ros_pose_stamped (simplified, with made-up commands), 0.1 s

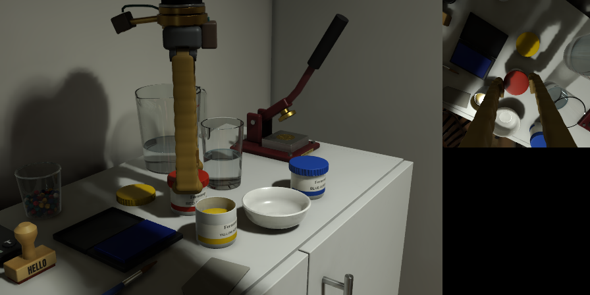R 760 418 64, 0 0 -100, 99 -11 0, 61. Camera 30 462 353, 94 -12 -33, -13 -99 -1
pose: {position: {x: 0.7604, y: 0.4184, z: 0.0637}, orientation: {x: 0.745, y: 0.668, z: -0.001, w: 0.001}}
gripper: {position: 0.0614}

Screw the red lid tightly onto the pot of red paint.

pose: {position: {x: 0.7603, y: 0.4183, z: 0.0633}, orientation: {x: 0.744, y: 0.668, z: 0.000, w: 0.001}}
gripper: {position: 0.0795}
